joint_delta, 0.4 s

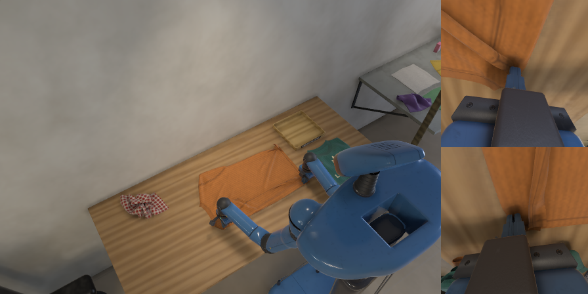R joints 5 13 85 0 -97 -96, 514 -253 817, 0 0 -100, 100 2 0, 3. L joints 14 16 80 0 -96 -103, 524 325 817, 0 0 -100, -100 -1 0, 0. Torso joints 716. Base. Camera -373 829 2741, 56 -31 -77, -52 -85 -3

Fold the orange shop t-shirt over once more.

R501493508499498499503 L501493508500500500507 B500500500
